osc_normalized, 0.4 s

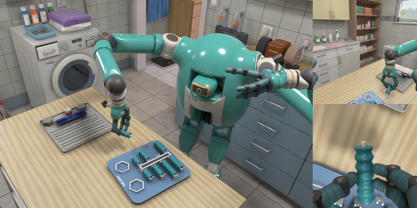R 472 -246 99, -7 -1 -100, -100 -5 7, 18, tips 0 -18 145, 12 17 146, -12 17 147. L 444 175 453, 46 -88 -7, -89 -46 -3, 126, tips 0 75 145, 12 -74 147, -12 -74 147. Base. Camera 1205 297 855, -73 -38 -56, -47 88 3

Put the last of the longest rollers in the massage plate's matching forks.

[-0.062, 0.457, -0.002, 0.054, -0.078, -0.442, 0.95, 0.000, 0.000, 0.000, 0.000, 0.000, 0.000, 0.000, 0.000, 0.000, 0.000, 0.000, 0.000, 0.000, 0.000, 0.000, -1.00, 0.000, 0.000, 0.000, 0.000, 0.000, 0.000, 0.000, 0.000, 0.000, 0.000, 0.000, 0.000]
